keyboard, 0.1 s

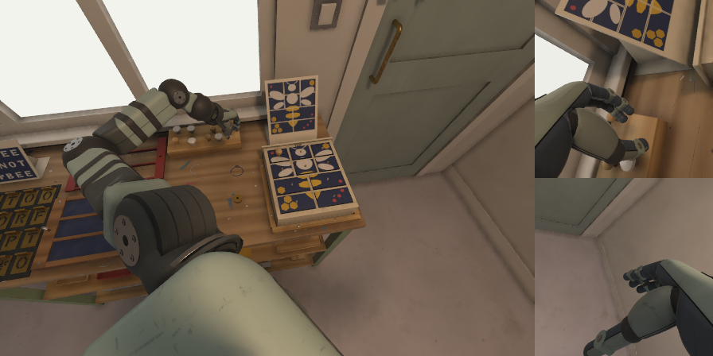R 520 357 -71, 0 100 0, 73 0 69, 81, tips 13 -10 103, 18 89 104, 3 90 105, -11 90 102. L -126 588 549, -1 100 -2, -47 -2 -88, 31, tips 12 -17 104, 20 -61 105, 6 -61 105, -8 -34 55. Base. Head 47 58. Camera 715, 0 85 52, 100 0 0

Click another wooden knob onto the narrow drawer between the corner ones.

L> a21 f1 w8 q3 x1
